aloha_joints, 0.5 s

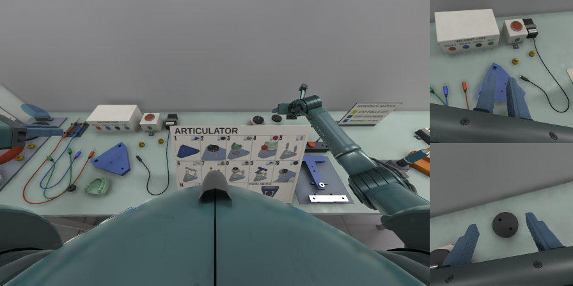R joints 39 33 -31 71 -149 52 18, 674 -339 73, 71 -1 -71, -2 -100 -1, 72. L joints -40 62 56 113 -87 69 -26, 392 474 232, 64 -29 -71, -42 -91 0, 17. Torso joints 462. Base. Head 0 52. Camera 104 0 543, 62 0 -79, 0 -100 0
[-0.692, 1.081, 0.971, 1.966, -1.513, 1.198, -0.460, 0.16, 0.689, 0.579, -0.534, 1.236, -2.595, 0.913, 0.318, 0.65, 0.462, 0.000, 0.000, 0.000, 0.001, 0.908]

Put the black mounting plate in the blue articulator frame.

[-0.692, 1.081, 0.971, 1.967, -1.513, 1.198, -0.460, 0.16, 0.768, 0.483, -0.571, 0.967, -2.565, 0.799, 0.216, 0.65, 0.462, 0.000, 0.000, 0.000, 0.001, 0.908]
